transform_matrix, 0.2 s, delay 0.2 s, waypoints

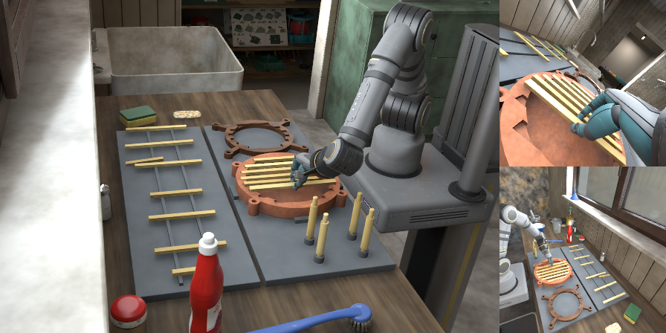R 358 72 64, 15 -24 -96, 0 -97 24, 0, tips 13 29 105, 13 50 105, 5 34 55. Base. Camera 793 1138 779, -25 -82 -51, -97 25 6
matrix: 0.988 -0.003 0.151 0.358 0.034 -0.970 -0.242 0.072 0.147 0.245 -0.958 0.064; gripper: 0.000; thumb: 0.013 0.029 0.105; index: 0.013 0.050 0.105; middle: 0.005 0.034 0.055
base: 0.000 0.000 0.000

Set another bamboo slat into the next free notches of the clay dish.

matrix: 0.989 -0.009 0.146 0.357 0.006 -0.995 -0.102 0.071 0.146 0.102 -0.984 0.060; thumb: 0.014 0.036 0.103; index: 0.014 0.045 0.104; middle: 0.005 0.035 0.056
base: 0.000 0.000 0.001
